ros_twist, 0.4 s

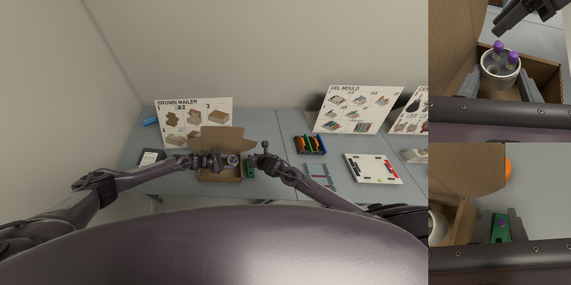R 454 -244 93, 64 9 -77, 13 -99 -1, 24. L 432 -123 87, 12 -90 -42, -99 -13 0, 52. Base. Camera 123 -8 791, 53 -4 -85, -8 -100 0

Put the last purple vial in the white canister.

right_twist: {linear: {x: 0.000, y: 0.001, z: -0.084}, angular: {x: 0.00, y: 0.00, z: 0.00}}
right_gripper: {position: 0.024}
left_twist: {linear: {x: 0.000, y: 0.000, z: 0.000}, angular: {x: 0.00, y: 0.00, z: 0.00}}
left_gripper: {position: 0.042}
cmd_vel: {linear: {x: 0.000, y: 0.000}, angular: {z: 0.000}}
